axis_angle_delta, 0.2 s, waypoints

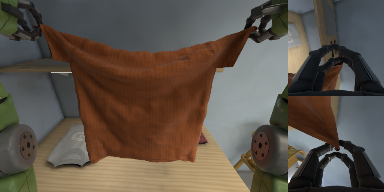R 543 -340 679, 94 -17 -31, 33 12 94, 0, tips 18 -4 147, 18 12 149, -18 4 146, -18 -5 146. L 545 338 678, 94 16 -31, 33 -12 93, 0, tips 18 1 146, 18 -7 148, -18 8 141, -18 23 144. Base. Head 0 26. Camera 127 0 660, 90 0 -44, 0 -100 0

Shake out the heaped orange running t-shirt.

right position: 0.2 0.0 0.0; thumb: 0.1 3.7 -2.7; index: 0.0 -5.2 -4.3; middle: 0.0 -4.5 -3.9; ring: 0.0 4.5 -3.9
left position: 0.2 0.0 0.0; rotation: -0.23 -0.96 0.15 0.1; thumb: 0.0 -3.4 -2.6; index: 0.0 4.9 -4.3; middle: 0.0 3.3 -3.2; ring: 0.0 -4.0 -2.2
base: 0.0 0.0 0.0
